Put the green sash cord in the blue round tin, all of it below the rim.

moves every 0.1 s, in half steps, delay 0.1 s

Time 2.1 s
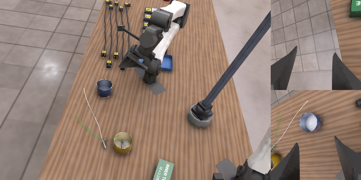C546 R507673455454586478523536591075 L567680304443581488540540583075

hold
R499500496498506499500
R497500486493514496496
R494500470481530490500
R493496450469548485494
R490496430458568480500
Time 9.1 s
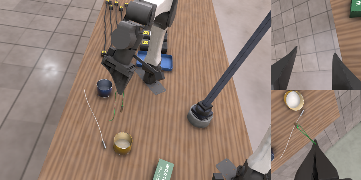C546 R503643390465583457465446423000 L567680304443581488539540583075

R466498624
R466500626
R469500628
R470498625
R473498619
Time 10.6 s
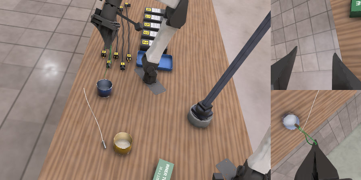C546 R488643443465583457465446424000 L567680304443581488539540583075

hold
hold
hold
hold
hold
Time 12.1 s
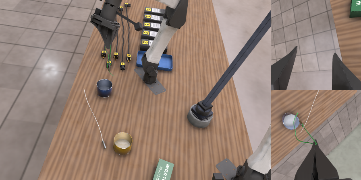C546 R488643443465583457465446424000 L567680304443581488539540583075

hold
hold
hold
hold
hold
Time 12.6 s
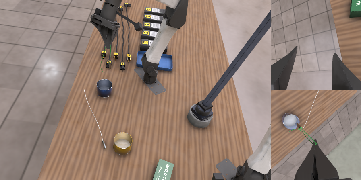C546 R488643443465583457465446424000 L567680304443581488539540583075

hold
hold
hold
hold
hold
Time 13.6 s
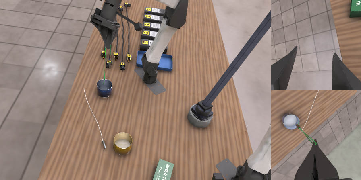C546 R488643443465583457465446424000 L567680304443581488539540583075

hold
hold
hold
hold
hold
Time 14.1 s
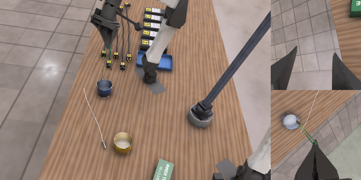C546 R488643443465583457465446424000 L567680304443581488539540583075

hold
hold
hold
hold
hold
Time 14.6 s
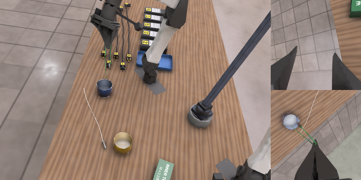C546 R488643443465583457465446424000 L567680304443581488539540583075

hold
hold
hold
hold
hold
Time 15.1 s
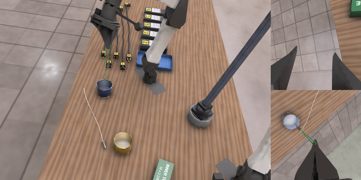C546 R488643443465583457465446424000 L567680304443581488539540583075

hold
hold
hold
hold
hold
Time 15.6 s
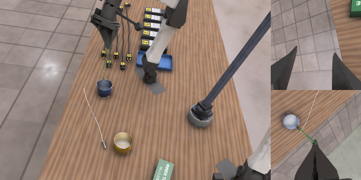C546 R488643443465583457465446424000 L567680304443581488539540583075

hold
hold
hold
hold
hold
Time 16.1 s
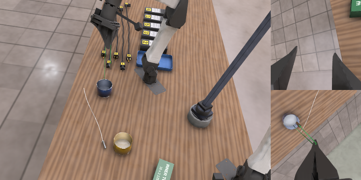C546 R488643443465583457465446424000 L567680304443581488539540583075

hold
hold
hold
hold
hold
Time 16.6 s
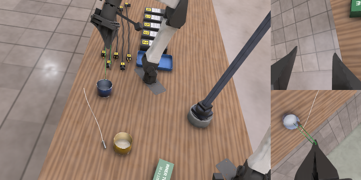C546 R488643443465583457465446424000 L567680304443581488539540583075

hold
hold
hold
hold
hold
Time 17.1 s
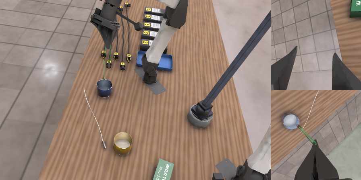C546 R488643443465583457465446424000 L567680304443581488539540583075

hold
hold
hold
hold
hold
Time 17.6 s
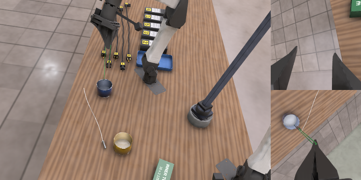C546 R488643443465583457465446424000 L567680304443581488539540583075

hold
hold
hold
hold
hold
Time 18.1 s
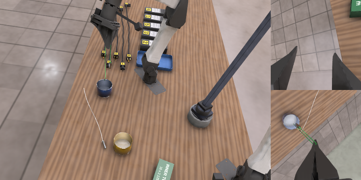C546 R488643443465583457465446424000 L567680304443581488539540583075

hold
hold
hold
hold
hold
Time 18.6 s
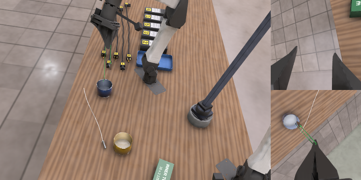C546 R488643443465583457465446424000 L567680304443581488539540583075

hold
hold
hold
hold
hold
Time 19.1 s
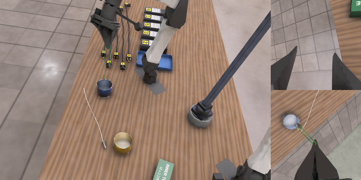C546 R488643443465583457465446424000 L567680304443581488539540583075

hold
hold
hold
hold
hold
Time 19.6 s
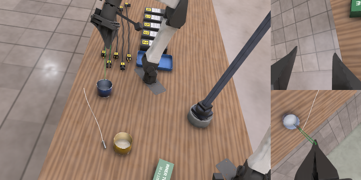C546 R488643443465583457465446424000 L567680304443581488539540583075

hold
hold
hold
hold
hold
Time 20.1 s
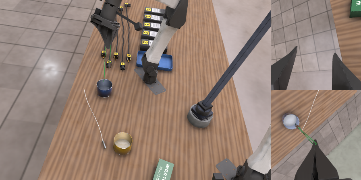C546 R488643443465583457465446424000 L567680304443581488539540583075

hold
hold
hold
hold
hold
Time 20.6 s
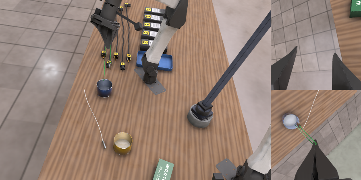C546 R488643443465583457465446424000 L567680304443581488539540583075

hold
R498498500
R496500501
R495510503
R493522504
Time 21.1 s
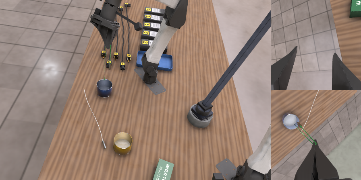C546 R488643444465583457465446424000 L567680304443581488539540583075

R489548507
R489568507
R492582508
R495588505502500500500
R497592505
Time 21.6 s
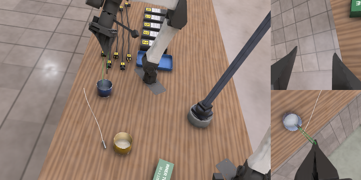C546 R486653445465583457465446424000 L567680304443581488539540583075

R497594505502500500500
R498596500504498499500
R500596498
R503596495503500497500
R506596490503500497500
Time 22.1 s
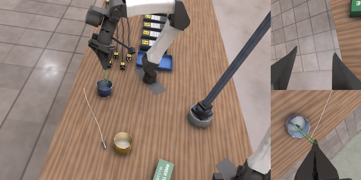C546 R486676445466584459465448422000 L567680304443581488540540583075

R507594486503500497500
R506592484503500497500
R505580488503500497500
R504566493503500497500
R503542497
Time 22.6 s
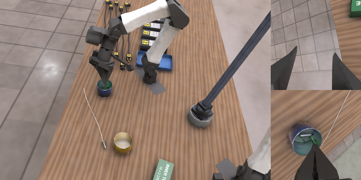C546 R487694443468586460464450421000 L567680304443581488539540583075

R501524498
hold
hold
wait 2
R502504501501500498513
hold
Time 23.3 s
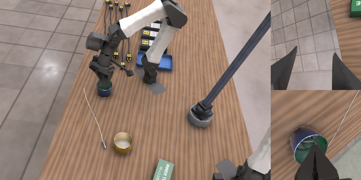C546 R486698443468586461464451421000 L567680304443581488539540583075

hold
hold
R502500500
R502492500
R504476499
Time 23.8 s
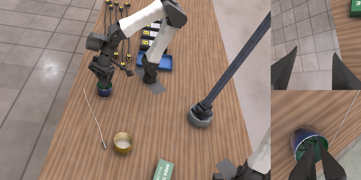C546 R487698442468586461464451421013 L567680304443581488539540583075

R511446501
R517416502500500502522
R528396503
R536392505500500502540
R536410505500500500540
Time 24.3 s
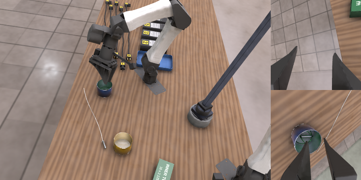C546 R489686443468586461464451421035 L567680304443581488539540583075

R528432503
R516460500
hold
hold
hold
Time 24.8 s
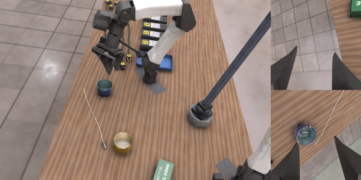C546 R494673443469587461464451421075 L567680304443581488539540583075

hold
hold
hold
hold
hold
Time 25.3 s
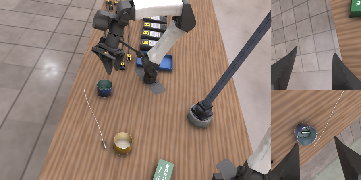C546 R494673443469587461464451421075 L567680304443581488539540583075

hold
hold
hold
hold
hold
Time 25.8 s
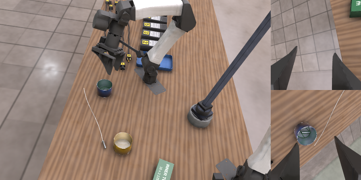C546 R494673443469587461464451421075 L567680304443581488539540583075

done
